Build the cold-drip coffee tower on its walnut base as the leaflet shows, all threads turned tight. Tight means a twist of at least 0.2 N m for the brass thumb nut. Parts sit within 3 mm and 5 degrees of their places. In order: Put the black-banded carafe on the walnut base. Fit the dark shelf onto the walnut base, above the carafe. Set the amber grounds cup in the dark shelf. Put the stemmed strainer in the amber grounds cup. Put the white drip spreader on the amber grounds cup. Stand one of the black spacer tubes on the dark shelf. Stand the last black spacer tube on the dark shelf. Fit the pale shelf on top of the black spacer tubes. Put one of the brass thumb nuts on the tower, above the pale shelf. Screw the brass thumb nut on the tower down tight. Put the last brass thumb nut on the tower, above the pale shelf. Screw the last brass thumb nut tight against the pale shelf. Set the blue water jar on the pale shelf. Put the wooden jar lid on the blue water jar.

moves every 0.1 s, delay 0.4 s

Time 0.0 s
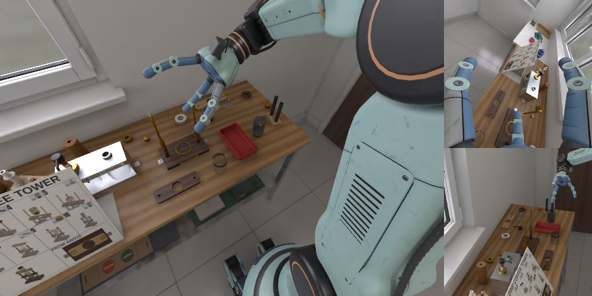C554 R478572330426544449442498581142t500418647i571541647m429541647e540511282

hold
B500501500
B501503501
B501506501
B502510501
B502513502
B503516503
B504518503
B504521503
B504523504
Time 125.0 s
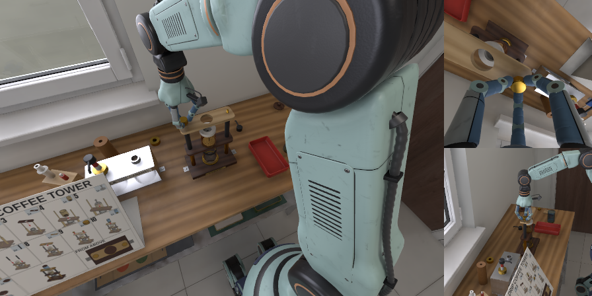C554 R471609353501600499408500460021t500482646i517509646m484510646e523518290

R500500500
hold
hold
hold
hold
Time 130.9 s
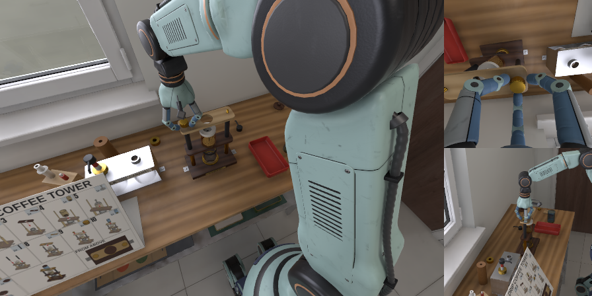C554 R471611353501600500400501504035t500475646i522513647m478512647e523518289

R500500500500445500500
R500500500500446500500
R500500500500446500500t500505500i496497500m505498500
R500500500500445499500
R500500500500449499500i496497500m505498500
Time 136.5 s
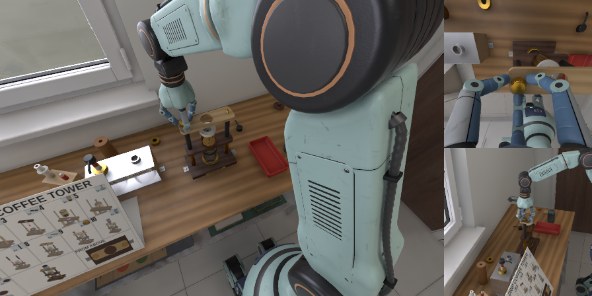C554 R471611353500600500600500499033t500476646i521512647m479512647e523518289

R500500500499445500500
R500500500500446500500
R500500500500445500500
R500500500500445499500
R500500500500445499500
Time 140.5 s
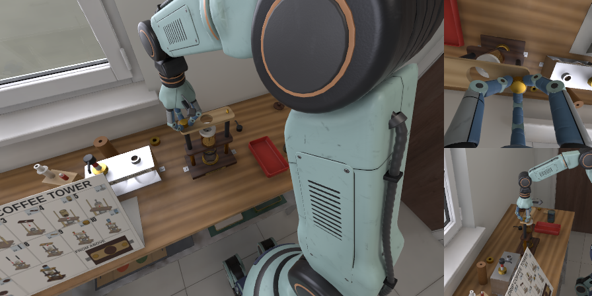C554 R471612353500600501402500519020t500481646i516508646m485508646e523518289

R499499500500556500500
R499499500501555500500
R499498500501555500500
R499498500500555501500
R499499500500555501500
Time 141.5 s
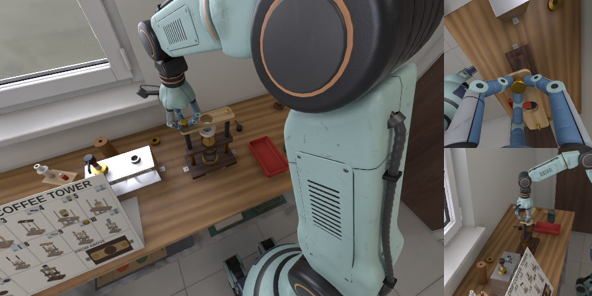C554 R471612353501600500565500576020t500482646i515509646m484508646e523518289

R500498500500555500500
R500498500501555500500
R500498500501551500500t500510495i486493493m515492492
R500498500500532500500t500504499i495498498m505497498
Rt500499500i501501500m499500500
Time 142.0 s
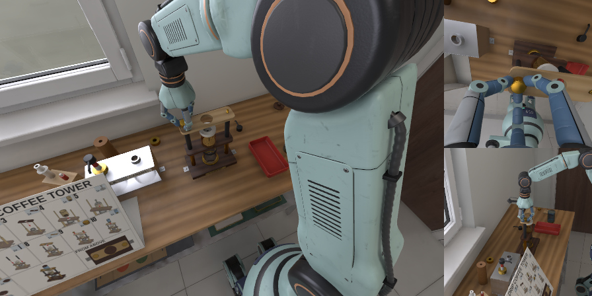C554 R471612353500600500598500482020t500482646i516510646m484509646e523518289

R500499500500502500500t500497500i502502500m497501500
Rt500495499i504503499m496502499
Rt500494499i504503499m495503499
Rt500496500i503502500
hold
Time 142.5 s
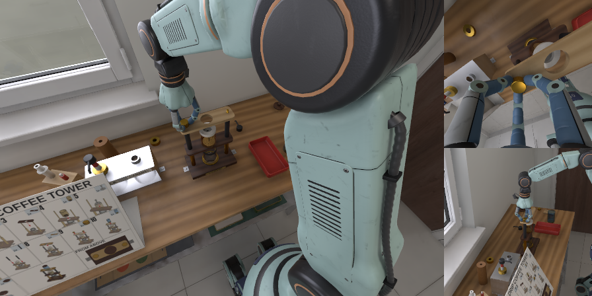C554 R471611353500600500578500438024t500481647i518510647m483510647e523518289

Ri501500501
hold
R500500500500496500500
R500500500500477500500
R500500500500456500500
R500500500500447500500
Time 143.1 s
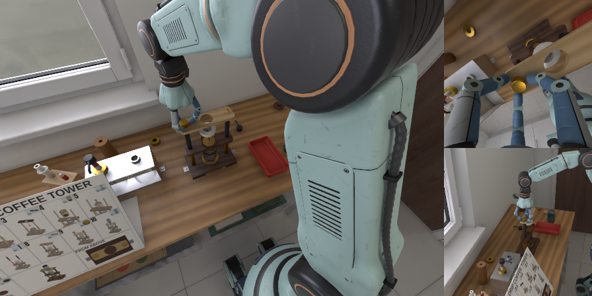C554 R471611353500600500578500438035t500475646i522513646m478513646e523518289

R500500500500445500500
R500500500500446499500
R500500500500445499500
R500500500500445500500
R500500500499445500500
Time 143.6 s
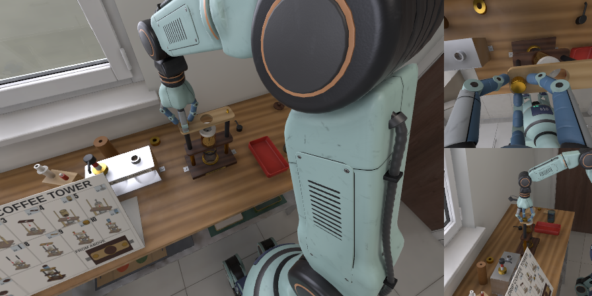C554 R471611353500600500600500498035t500475646i522513647m478513646e523518289

R500500500499444500500
R500500500500445500500
R501500500500445500500
R500500500500445500500
R500500500500445500500
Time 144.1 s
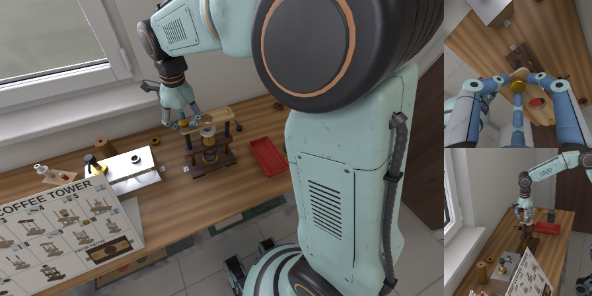C554 R471611353501600500561500579035t500475646i522513647m478513646e523518289

R500500500500445499500
R500500500500445499500
R500500500500445500500
R500500500500445500500
R500500500500445499500
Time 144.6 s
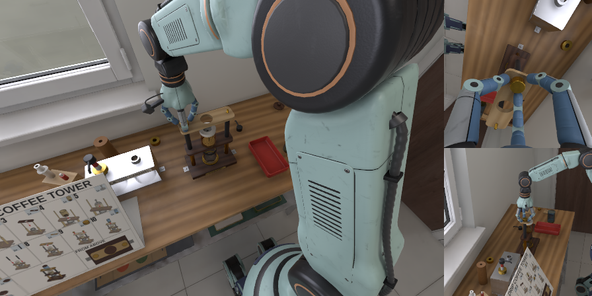C554 R471611353500600500453500588035t500475646i522513647m478513646e523518289

R500500500500445499500
R500500500500445500500
R500500500499445500500
R500499500500445499500
R500500500500445500500
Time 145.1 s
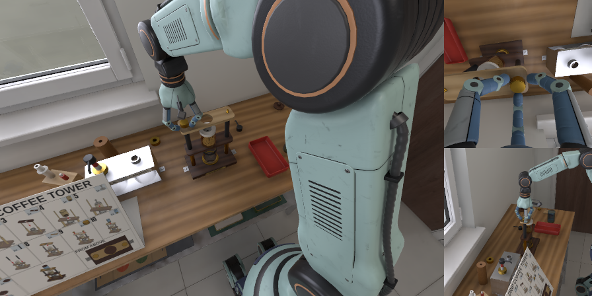C554 R471611353501600500400501504035t500475646i522513647m478513646e523518289

R500500500500445500500
R500500500500444500500
R500500500500444499500t500504501i495497500m503498501
R500500500500445499500
R500500500500449500500t500505500i495497499m504498500
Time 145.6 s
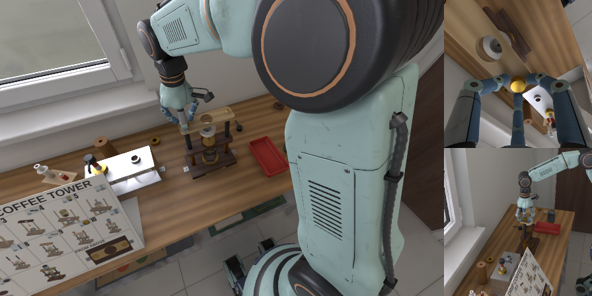C554 R471611353500600500437500422035t500475646i522513647m478513646e523518289

R500500500500468500500t500506500i495497500m505497500
R500500500500489500500t500506500i495497500m505497500
Rt500501500i500499500m505497500
Rt500504498i495496497m505497498
R500500500500504500500t500510495i487492493m512493493
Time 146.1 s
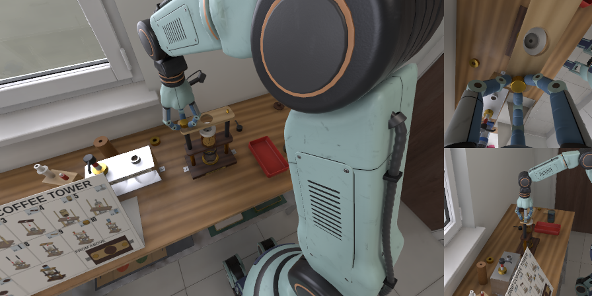C554 R471611353501600500534500406028t500479647i518511647m480511647e523518289

R500500500500523500500t500513494i484491492m514492492
R500500500500544500500i485492492
R500500500500553500500t500511495m512492493
R500499500500554500500t500513494i483491491m514491492
R500499500500555500500t500514493i482490490m515490491
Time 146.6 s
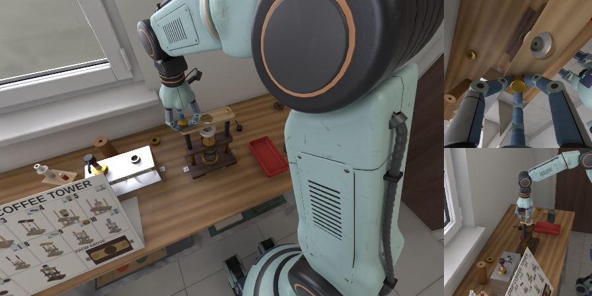C554 R471611353501600500537500407021t500482647i516509647m484510647e523518289

R500499500501556500500t500516492i480489488m517489489
R500499500501555500500
R500499499500555501500
R500499500500556501500
R500499500500554500500
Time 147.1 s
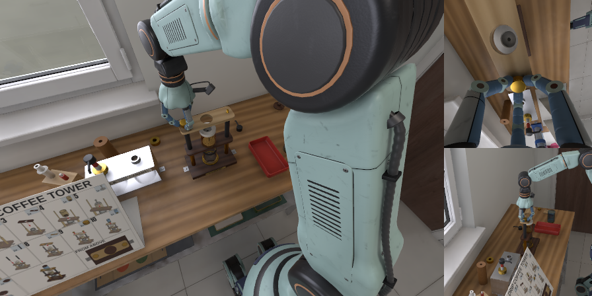C554 R471611353501600500451500413021t500482647i516509647m485509646e523518289

R499499499500555500500
R499499499500555500500
R500499500500555501500
R499499500500555501500
R499499500500555500500
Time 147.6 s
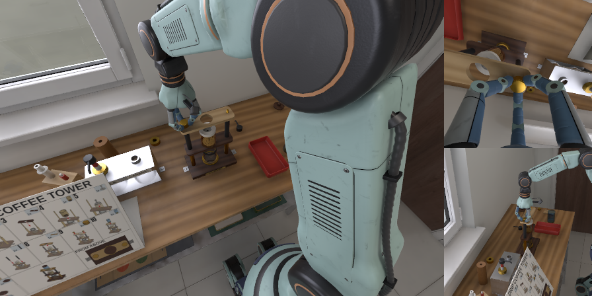C554 R471612353501600500400501498020t500482647i516509646m484509646e523518289

R499499500500555500500
R499499500501555500500
R499499500501555500500
R499498500500555501500
R499498500500555501500
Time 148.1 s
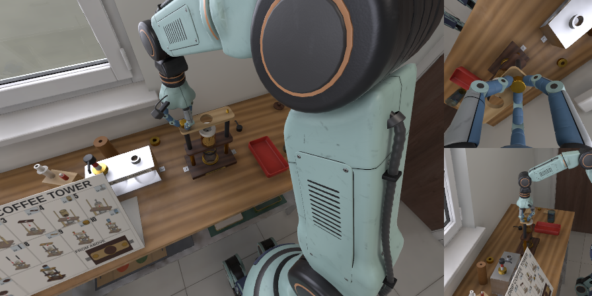C554 R471612353501600500457501590020t500482647i516509646m484509646e523518290

R499499500501555500500
R499498501501556500500i479491489m516488490
R499498501501555501500
R499498501501555501500i478492488m514486490
R499498501500555500500
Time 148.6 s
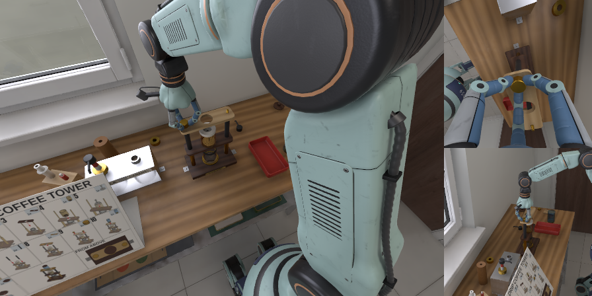C554 R471612353500600499547500588020t500482646i517508646m485510646e523518289

R500499501500553500500i477495488m512483490
R500498500500540500500t501514493i477499489m511480490
R500499499500491500500t501514493i477502490m510477490
R500500499t501514493i476503490m509476490
hold
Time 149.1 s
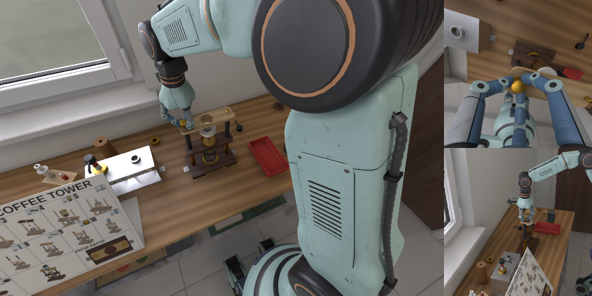C554 R471612353500600500600500504020t500483646i517503646m488514646e523518289

hold
Rt501514493i478501490m512478489
R500500498500502500500t501517491i474500487m516475485
R500500498500508500500t501524486i466494478m525471476
R500500498500514500500t501525485i465494477m526470475
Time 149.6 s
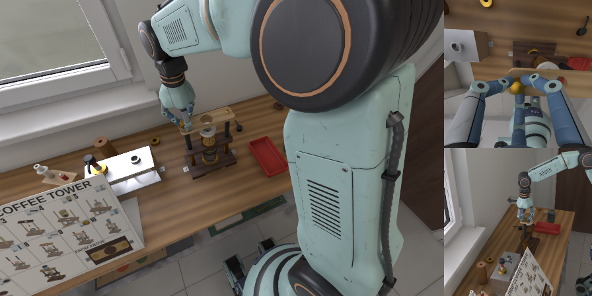C554 R471612353500600500600500493019t500484646i515505646m485513646e523518289

R500499498500516500500t501525484i465495476m526469474
R500499498500517500500t501525484i464496476m524468475
R500499498500513500500
R500499498500509500500t501525485i463499477m522466475
R500500499500500500500t501524485m522465475
Rt501524485i463500477
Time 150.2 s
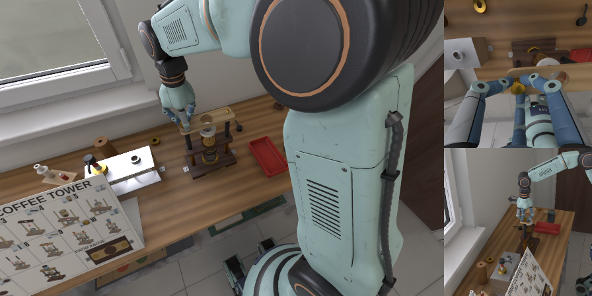C554 R471612353500600500597500477018t500484646i515503645m487514646e523518290

Rt501524485i463500477m522464474
Rt501525485i463501477
Rt501525485m522464474
Rt501522487i465498479m523467476
R500499499t501511495i483500492m514486491
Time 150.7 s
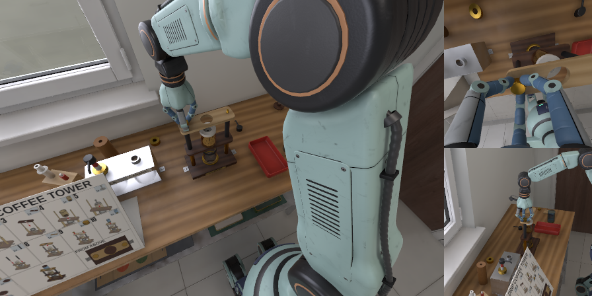C554 R471612353500600500595500468018t500484645i515504645m486514646e523518290

Rt500499500i501500500m500500501
Rt500497500i502501500m498501500
R500498499t500496500i503502500m496501500
Rt500491500i507508500m490501500
R500499500t500491500i507509500m490501500
Rt500494500i506508500m493499500
Ri502504500m498498500
R500500500
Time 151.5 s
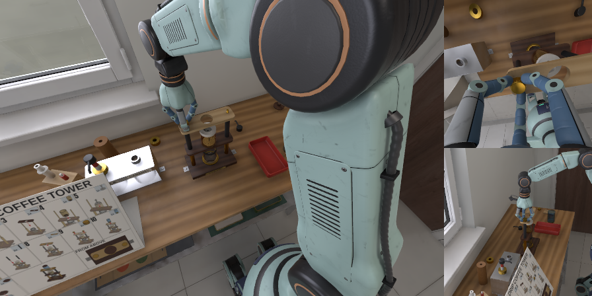C554 R471611353500600500595500468025t500481646i519505646m484516646e523518290

hold
Rt500500501i499500501
R502493501501499500500
R505484502502498501500t500498500i501500500m499500500
R515477505506494503500
R528474510512488505500t500499500
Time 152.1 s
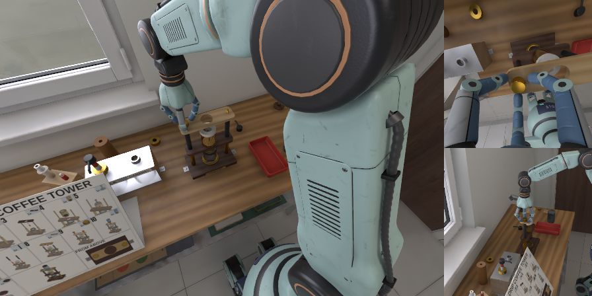C554 R471611353500600500595500468040t500473646i525514646m476514646e523518290

R539476515515485505500
R546482518515485504500
R551493521512486501500
R556503524509487498500
R558511525506488495500
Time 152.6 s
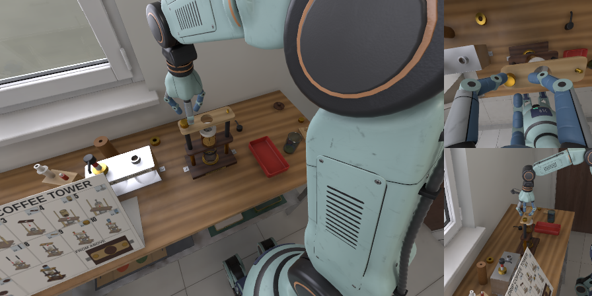C554 R478602356496599510597507478042t500471646i525514646m475514646e530513283

R559516525504490494500
R558521525502491493500
R556523525500492493500
R555526525499492493500
R553528525498492494500
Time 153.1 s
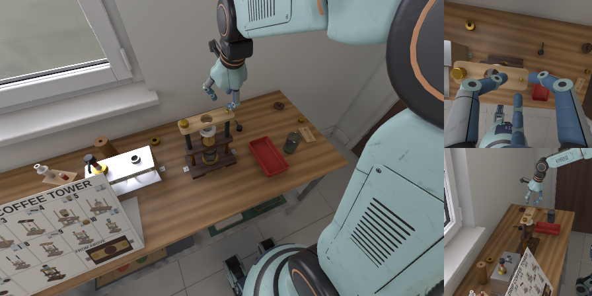C554 R506600369489596527599510505042t500471647i525514646m475514646e540509274

R552531526497493494500
R552533527497493495500
R550534527496492496500
R549535527496492496500
R547537527496493497500
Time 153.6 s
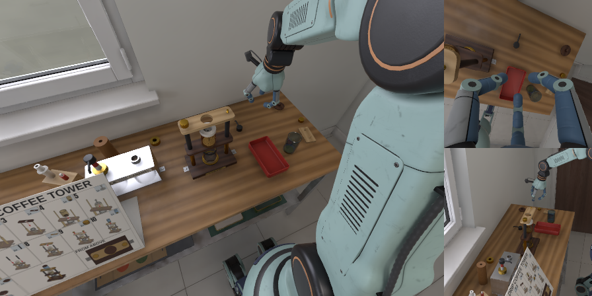C554 R537613382495597525598499522042t500471647i525514646m475514646e543513287

R546538527495493497500
R546540528494493498500
R546540528494493498500
R544539527495493499500
R540537525496494499500
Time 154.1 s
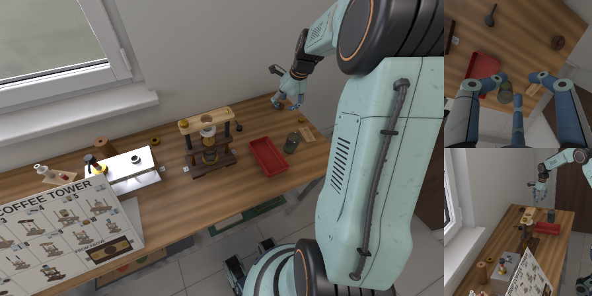C554 R565631396499598517593495536042t500471647i525514646m475514646e552526310

R534533521496495499500
R527528517497496499500
R522524514498496499500
R520523512498497499500
R516521509498498499500
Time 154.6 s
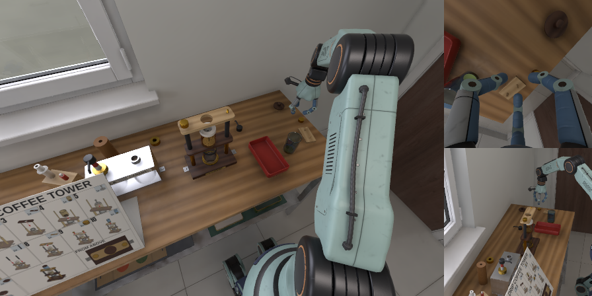C554 R590653410499600506588498548042t500471647i525514646m475514646e566552330

R510519506
R504513503500499500500
R501505501
hold
hold
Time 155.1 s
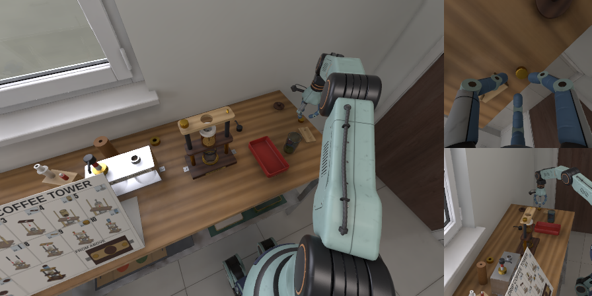C554 R602667417500600500584500554042t500471647i525514646m475514646e575576338

hold
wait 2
R497508502
R495515503t500505500i496498500m504498500
R497516503
R499513501
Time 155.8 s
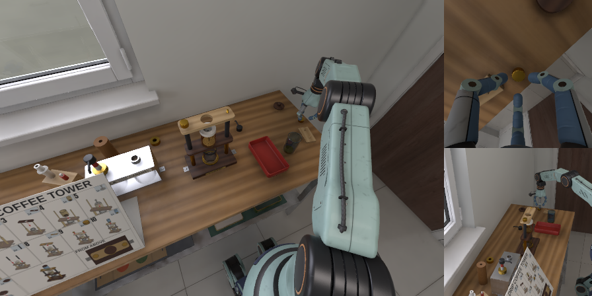C554 R603670417500600500584500554042t500471647i525514646m475514646e576580339

R500509500t500503499i497499499m503498499
Rt500506498i493496498m507496498
Rt500499500i499500500m500500501
Rt500503501i498499501m502499501
Ri498499501m502499501
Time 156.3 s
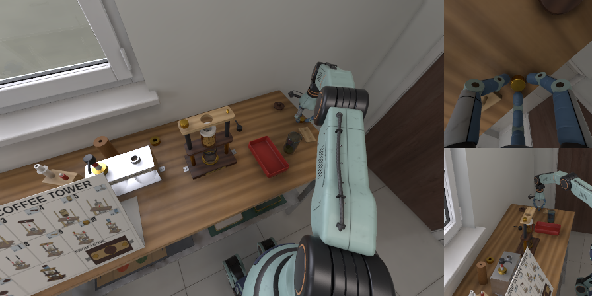C554 R602676418500600500584500554034t500476647i522512646m479512646e575585340

Rt500504500m504498500
Rt500505500i496498500m504497500
Rt500502499i499499499m502499499
Rt500505498i494497497m506496497
Rt500508496i490494495m510494495
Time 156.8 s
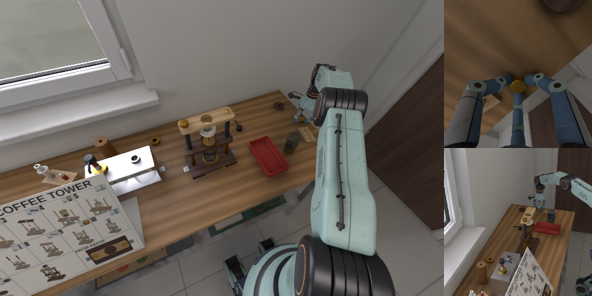C554 R602677418500600500584500554026t500480647i519511646m482511647e575586340

Rt500509496i489494495m511493494
hold
hold
R499488499500499500500m510495495
R496475498500496500500
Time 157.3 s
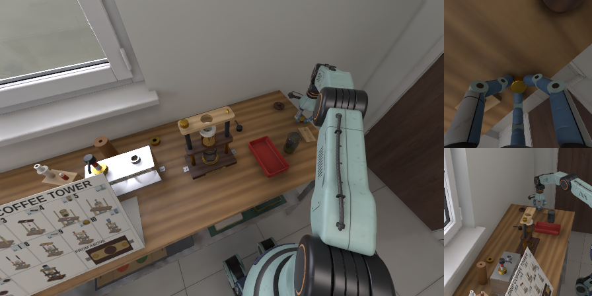C554 R602677418500600500584500554022t500482646i517510646m484509646e575586340

R489463495500490500500
R480455491500483500500
R472448487500476500500
R467445484499471500500
R462447482499469500500
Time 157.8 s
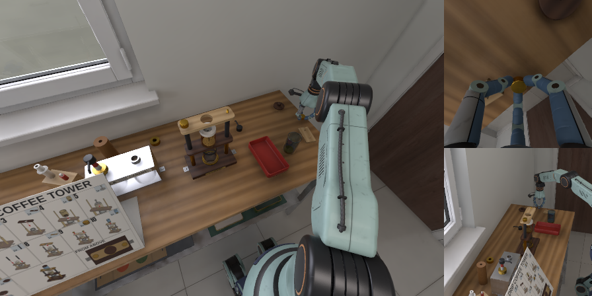C554 R599668417500600500580500561021t500482646i517510646m484509646e573576339

R457450480499468500500
R454454477499467500500
R450457475499466500500
R449461474499468500500
R447464473499468500500
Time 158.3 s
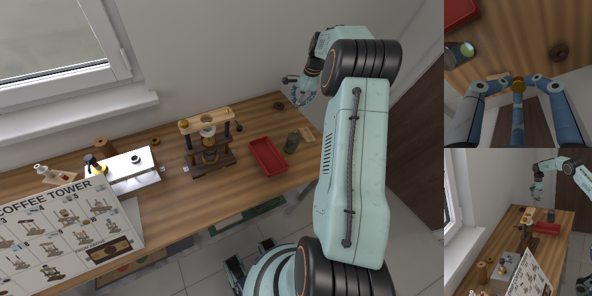C554 R581639409500600501538499592021t500482646i517510646m484509646e561548328

R445468471499470500500
R444471470499471501500
R444475469498473501500
R444478468499475500500
R444481468499476500500
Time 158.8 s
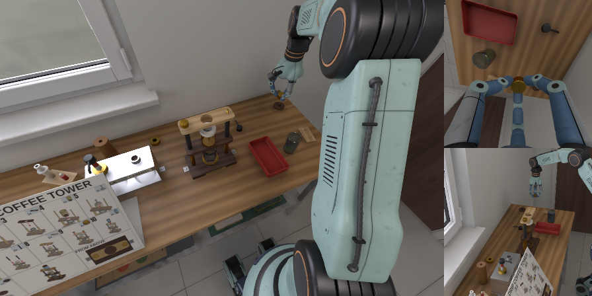C554 R556620397501600501484499599021t500482646i517510646m484509646e550531315

R446483469499478500500
R454487473499482501500
R463491478499485501500
R473494484499489501500
R478496489499491501500
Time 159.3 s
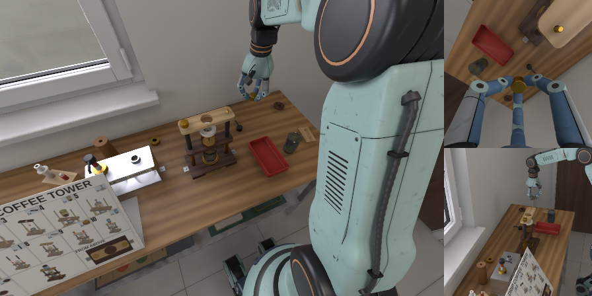C554 R523607378501600500437500577021t500482646i517510646m484509646e538518295

R483500491499493500500
R487503493500495500500i490493495m511496495
R493503496
R498501499
hold
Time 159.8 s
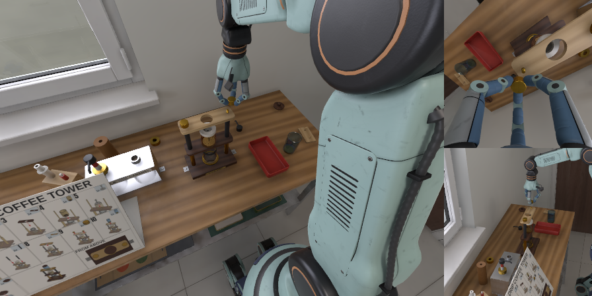C554 R508604369501600500422501562021t500482646i517510646m484509646e535515290

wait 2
R500501499500499500500
R501503498
R501504498
R501504499
R500504500
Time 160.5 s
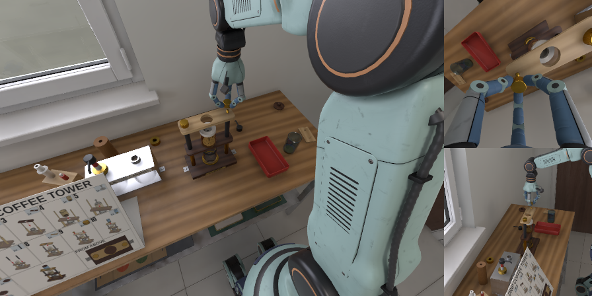C554 R506604368500600500420500560021t500482646i517509646m485510646e534515290

R500505500i489495495m509495495
R500505500
R500504500
R500504500
R500505500
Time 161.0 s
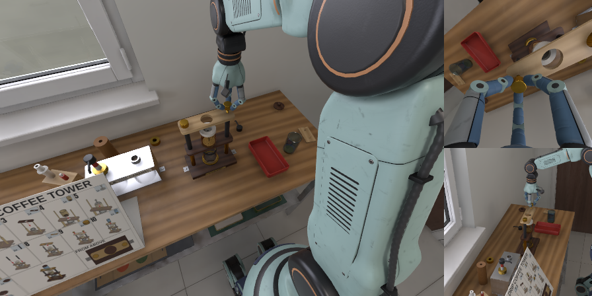C554 R506606368500600500420500560021t500482646i517509646m485510646e534515290

R500505500
R500505500
R500498500
hold
hold
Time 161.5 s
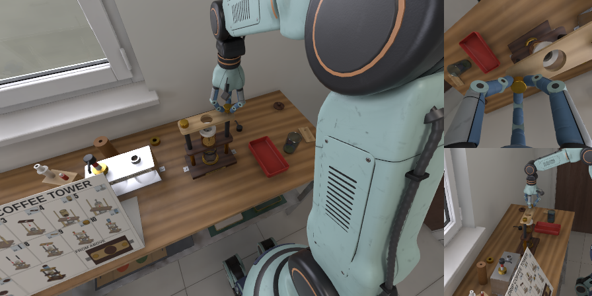C554 R506609368500600500420500560021t500482646i516510646m484509646e534516290

hold
hold
hold
hold
R500501500
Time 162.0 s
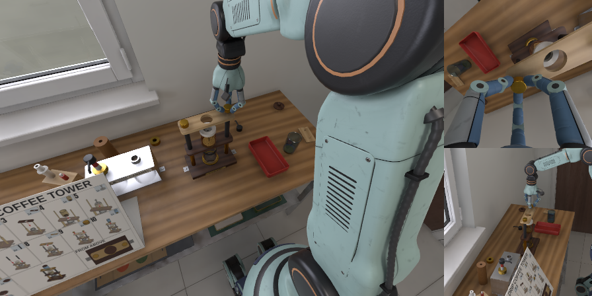C554 R506609368500600500420500560021t500482646i516510646m484509646e534516290

R499502500
R500504500
R500505500
R500505500
R499503500
R500500500
Ri490493495m511496496
R499500500
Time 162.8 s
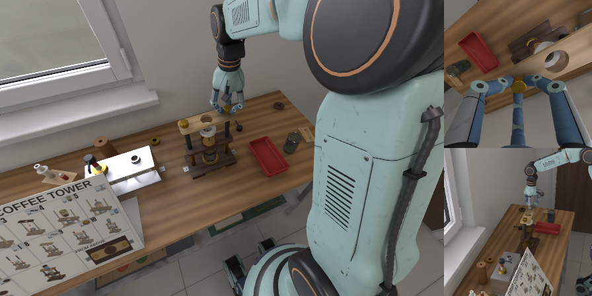C554 R506611368500600500420500560021t500482646i516510646m484509646e534516291

hold
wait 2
R499500500500524500500t500509496i488492494m513495494
R499500500500549500500t500513493i483489490m518492490
R499500499500558500500t500514493m517491490
R499500499500558500500i481490489
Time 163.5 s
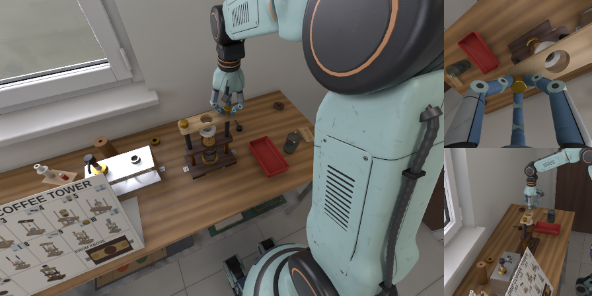C554 R506611368500600500420500560021t500482646i516509646m484509646e534516291

R499500500500558500500
R499500500500559500500
R499500500500558500500
R499500501501557500500
R499500501501557500500
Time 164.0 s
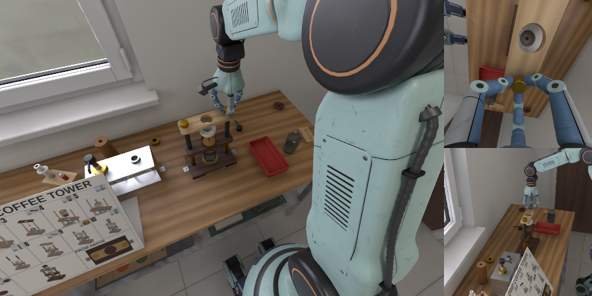C554 R506611367501600499509501600020t500483646i517509646m485510646e534516291

R499500501500558500500
R500500501500558500500
R500500501500558500500
R500500501500558500500
R500500501500559499500
